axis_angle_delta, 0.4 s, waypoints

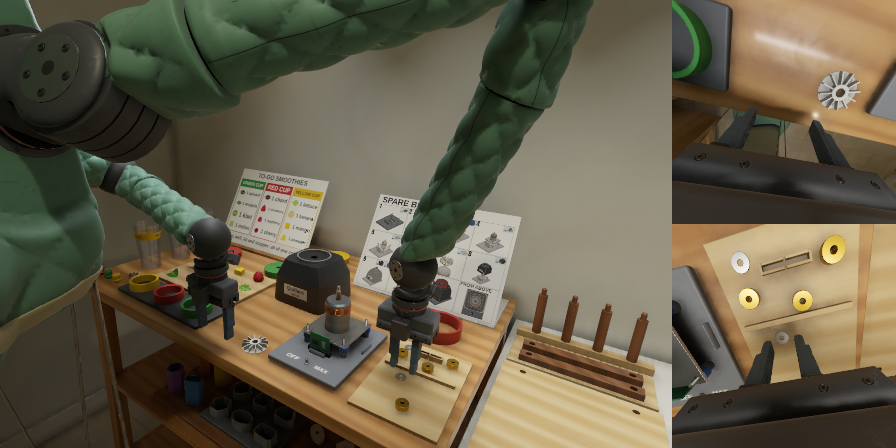R 368 -620 43, 0 0 -100, -29 -96 0, 30. L 356 -203 48, 0 -1 -100, -29 -96 1, 74. Base. Camera -314 -654 524, 93 25 -28, 27 -96 3

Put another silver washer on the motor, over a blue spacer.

right position: 0.2 0.2 -2.4; rotation: 0.95 0.31 -0.05 0.1
left position: 0.0 0.0 0.0
base: 0.0 0.0 0.0
